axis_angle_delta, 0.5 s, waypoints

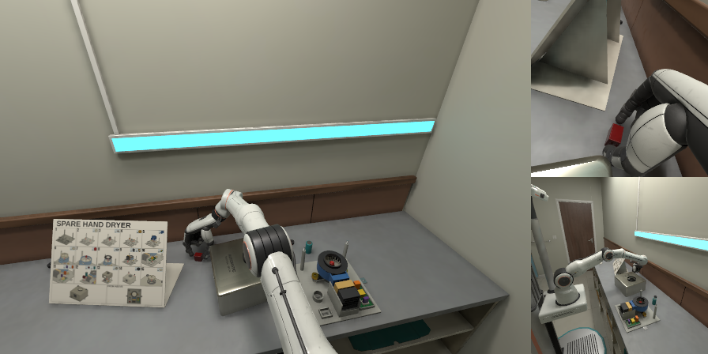R 773 253 35, -21 14 -97, 43 90 3, 25, tips 21 34 176, 21 99 178, 9 62 105, -14 57 94, -30 55 84. Base. Camera 32 135 776, 86 -21 -47, -24 -97 0

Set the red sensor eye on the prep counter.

position: 0.0 0.0 0.0; gripper: 1.3; thumb: 0.1 0.8 0.0; index: 0.0 -0.8 0.0; middle: 0.0 0.0 -0.1; ring: 0.0 0.0 0.0; little: 0.0 0.0 0.0
base: 0.0 0.0 0.0
